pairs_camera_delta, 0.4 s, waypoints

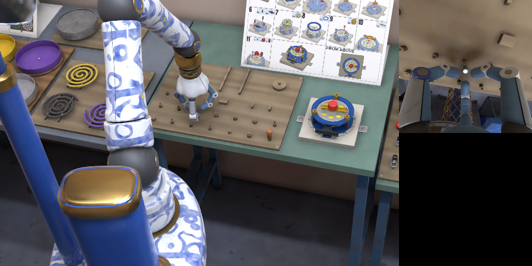R -7 -59 1877, 11 69 72, 81 36 -46, 22, tips 0 -19 133, 16 9 132, -16 9 132. Base. Camera 1317, -10 -69 -71

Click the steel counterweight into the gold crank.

position x=+1 y=+10 z=+11 rotation rx=+0.0 ry=+0.2 rz=+0.2 grip=-7 thumb thumb_x=+0 thumb_y=+5 thumb_z=+0 index index_x=-4 index_y=-2 index_z=+0 middle middle_x=+4 middle_y=-2 middle_z=+0 | base forward=+0 left=+0 turn_left=+0.0
